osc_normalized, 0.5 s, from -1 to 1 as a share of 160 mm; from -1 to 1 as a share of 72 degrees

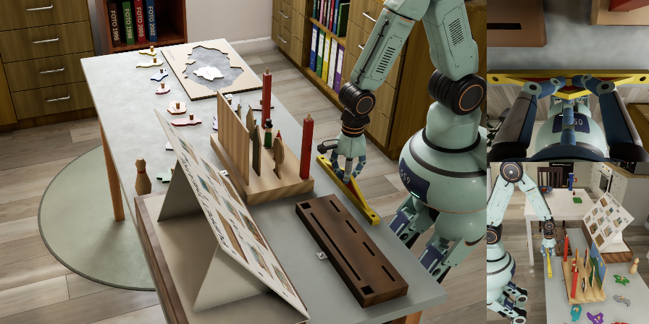R 310 16 910, 0 0 -100, -49 -87 0, 15, tips 0 -12 147, 14 8 147, -16 10 148. Base. Camera 1045 1132 1878, -29 -76 -58, -94 35 1

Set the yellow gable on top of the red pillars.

[0.000, 0.000, 0.000, 0.000, 0.000, 0.000, 0.90, 0.000, -0.017, 0.001, -0.046, -0.027, 0.003, -0.013, 0.007, -0.001, 0.000, 0.000, 0.000]
